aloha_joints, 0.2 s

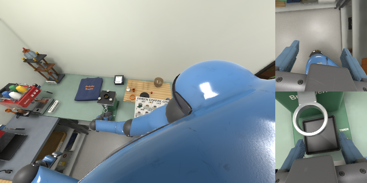R joints -41 24 47 -38 -72 98, 528 0 853, 42 -41 -81, -70 -71 0, 76. L joints 30 -11 129 -1 -98 0, 377 387 1032, 29 18 -94, 50 -86 -1, 94. Torso joints 826. Base. Head -38 55. Camera 88 -43 1741, 45 -35 -82, -62 -79 0
[0.518, -0.192, 2.247, -0.009, -1.706, 0.004, 1.00, -0.714, 0.417, 0.820, -0.661, -1.256, 1.710, 0.81, 0.826, 0.000, 0.000, 0.000, -0.663, 0.960]

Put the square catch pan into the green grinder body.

[0.519, -0.193, 2.248, -0.008, -1.706, 0.003, 1.00, -0.706, 0.424, 0.794, -0.665, -1.234, 1.715, 0.75, 0.826, 0.000, 0.000, 0.000, -0.663, 0.960]
